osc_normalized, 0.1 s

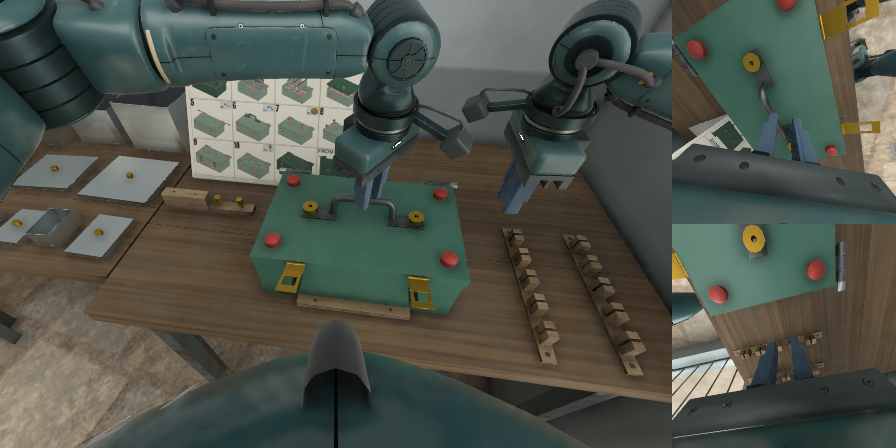R 433 -256 979, 4 -6 -100, 99 -13 5, 19. L 435 -47 985, 11 4 -99, -73 68 -5, 19. Base. Head 0 48. Camera 108 0 1285, 67 0 -74, 0 -100 0

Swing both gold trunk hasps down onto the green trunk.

[-0.088, 0.099, -0.013, -0.021, -0.004, 0.283, 0.65, -0.106, 0.126, -0.006, 0.029, -0.034, -0.270, 0.65, 0.000, 0.000, 0.000, 0.000, 0.000]
